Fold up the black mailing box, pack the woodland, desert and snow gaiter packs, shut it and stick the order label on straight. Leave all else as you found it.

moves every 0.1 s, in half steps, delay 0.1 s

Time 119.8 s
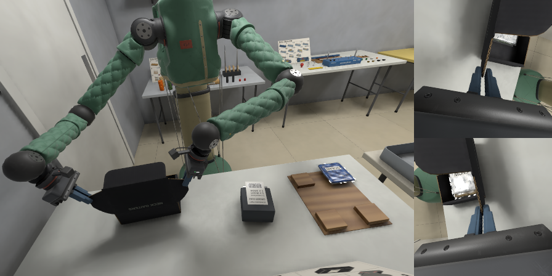C535 R387630352543590511518503402002e327601467 L468630366457590495482497598009e585574457

hold
hold
hold
R501496507499508499500 L501496507499492501500
R500496517496522499500 L497496517496478501500
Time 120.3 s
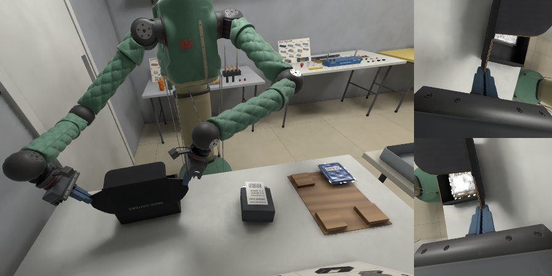C535 R387630352543590510517503402002e327601467 L468630366457590494482497598002e585574457

R500496525493534498500 L494496523493468498500
R501498530493536498500 L491498525492464500500
R502498528494538497500 L490498527493462501500
R502498525496538499500 L491498525493462501500e499512504
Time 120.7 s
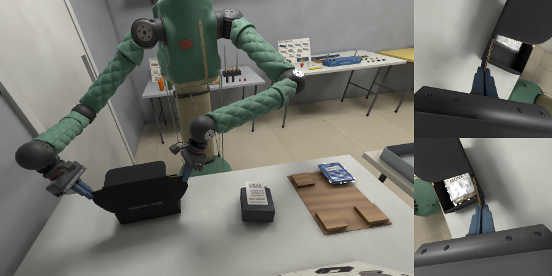C535 R386630357544589495494498400002e323603476 L467630371461590480459502591002e589576460

R504500524494538497500 L491500522493464501500
R505502526494536497500 L488502520493464501500
R507502527493536496500 L487502521491462503500
R508502526493536496500e515538544 L485502522490462501500
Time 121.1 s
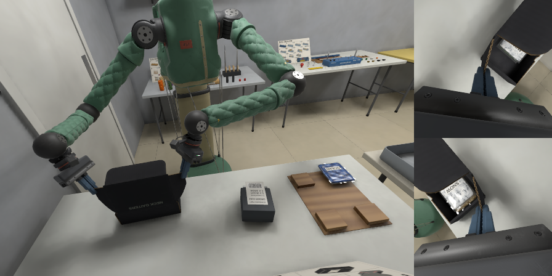C535 R387631361543588479466494406002e320608488 L465631375468588466436506576002e590578462

R509502527492538494500 L484502524489462503500
R509502527493536493500 L485502522491464503500
R511502526493536493500 L484504521490464504500
R512504521493536493500 L483504517490464504500
